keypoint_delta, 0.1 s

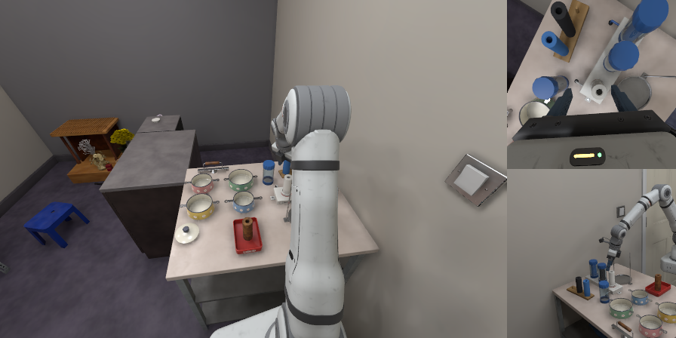R 150 538 689, 21 96 20, 69 0 -72, 74. Base. Camera 1491, 0 62 78, 100 0 0

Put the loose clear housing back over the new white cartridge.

R480499551470508474483508487
